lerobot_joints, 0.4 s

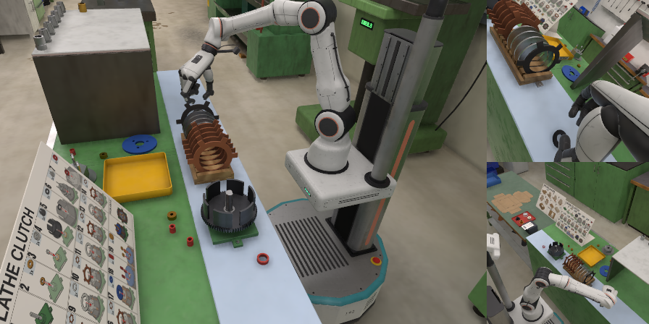R joints 53 15 96 18 82 -119, 485 -331 888, 1 4 -100, 88 47 2, 24, tips 23 34 155, 24 99 156, 9 62 106, -14 57 94, -30 56 84. Torso joints 338. Base. Camera 718 904 1498, -27 -76 -59, -95 31 4
{"j1.pos": 53.3, "j2.pos": 15.2, "j3.pos": 96.3, "j4.pos": 17.7, "j5.pos": 82.2, "j6.pos": -119.4, "grip.pos": 18, "thumb_x.pos": 23.3, "thumb_y.pos": 34.4, "thumb_z.pos": 154.9, "index_x.pos": 23.7, "index_y.pos": 98.6, "index_z.pos": 156.1, "middle_x.pos": 8.9, "middle_y.pos": 61.8, "middle_z.pos": 105.6, "ring_x.pos": -13.9, "ring_y.pos": 57.0, "ring_z.pos": 93.8, "little_x.pos": -30.1, "little_y.pos": 55.7, "little_z.pos": 84.4, "t1.pos": 337.7, "forward.pos": 0.0, "left.pos": 0.0, "turn_left.pos": 0.0}

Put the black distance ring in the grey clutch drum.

{"j1.pos": 53.4, "j2.pos": 17.1, "j3.pos": 97.9, "j4.pos": 19.6, "j5.pos": 76.8, "j6.pos": -120.9, "grip.pos": 18, "thumb_x.pos": 23.6, "thumb_y.pos": 34.9, "thumb_z.pos": 155.1, "index_x.pos": 23.1, "index_y.pos": 98.4, "index_z.pos": 156.3, "middle_x.pos": 8.9, "middle_y.pos": 61.9, "middle_z.pos": 105.8, "ring_x.pos": -14.0, "ring_y.pos": 57.2, "ring_z.pos": 94.2, "little_x.pos": -29.7, "little_y.pos": 55.7, "little_z.pos": 84.3, "t1.pos": 337.8, "forward.pos": 0.0, "left.pos": 0.0, "turn_left.pos": 0.0}
